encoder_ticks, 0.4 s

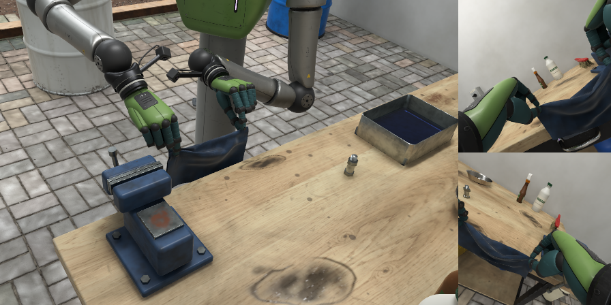R joints 72 24 -83 86 78 -34 7, 589 85 975, 2 33 -94, 56 78 28, 0, tips 16 40 123, 16 55 124, 6 45 63, -10 43 56, -22 42 51. L joints 9 12 -48 121 -75 -107 67, 442 192 976, 49 54 -69, -40 -56 -72, 0, tips 16 -39 124, 17 -54 125, 7 -44 64, -10 -43 56, -22 -42 51. Camera 1224 361 1518, -77 -19 -62, -30 95 9
2871,2317,1101,3022,2935,1660,2130,0,16,40,123,16,55,124,6,45,63,-10,43,56,-22,42,51,2148,2184,1502,3424,1195,831,2809,0,16,-39,124,17,-54,125,7,-44,64,-10,-43,56,-22,-42,51

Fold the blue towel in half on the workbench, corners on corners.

2886,2196,1065,2894,2860,1635,2166,0,17,53,118,18,42,119,6,45,64,-10,43,55,-22,42,51,2108,2199,1651,3444,1361,926,2822,0,16,-49,121,18,-45,122,7,-44,64,-11,-42,57,-22,-42,52
